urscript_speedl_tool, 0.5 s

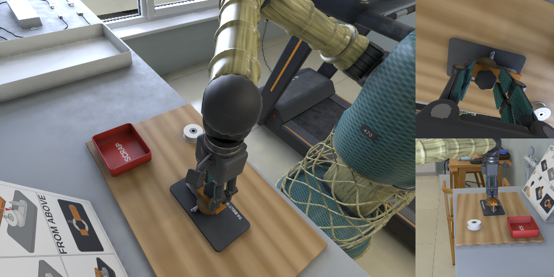R 55 456 276, -1 100 0, -58 -1 81, 47. Camera 1397, 7 73 68, 100 -10 0

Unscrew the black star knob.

speedl(in_tool([0.000, 0.000, 0.000, 0.00, 0.00, 1.98]), a=5)
rq_move(147)
